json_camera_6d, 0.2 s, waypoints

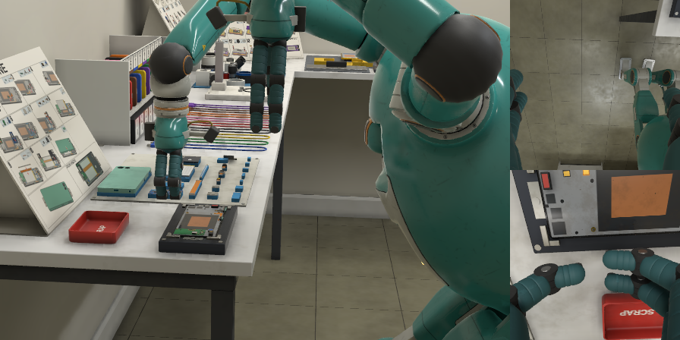R -145 48 1491, -1 97 26, -7 25 -96, 15, tips 0 -17 129, 12 14 130, -12 16 131. L 20 -79 1106, -2 96 26, 9 -26 96, 126, tips 0 75 145, 12 -74 147, -12 -74 147. Base. Camera 1251, 2 -96 -26
{"right": {"position": [-0.145, 0.048, 1.491], "rotation": [0.997, 0.033, -0.069, -0.075, 0.254, -0.964], "gripper": 0.015, "thumb": [0.000, -0.017, 0.129], "index": [0.012, 0.014, 0.130], "middle": [-0.012, 0.016, 0.131]}, "left": {"position": [0.020, -0.079, 1.106], "rotation": [-0.996, -0.043, 0.079, 0.088, -0.262, 0.961], "gripper": 0.126, "thumb": [0.000, 0.075, 0.145], "index": [0.012, -0.074, 0.147], "middle": [-0.012, -0.074, 0.147]}, "base": [0.000, 0.000, 0.000]}

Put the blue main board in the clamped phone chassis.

{"right": {"position": [-0.162, 0.032, 1.553], "rotation": [0.997, 0.031, -0.069, -0.075, 0.258, -0.963], "gripper": 0.014, "thumb": [0.000, -0.017, 0.129], "index": [0.012, 0.016, 0.131], "middle": [-0.012, 0.015, 0.130]}, "left": {"position": [0.019, -0.080, 1.106], "rotation": [-0.996, -0.043, 0.079, 0.088, -0.261, 0.961], "gripper": 0.126, "thumb": [0.000, 0.075, 0.145], "index": [0.012, -0.074, 0.147], "middle": [-0.012, -0.074, 0.147]}, "base": [0.000, 0.000, 0.000]}
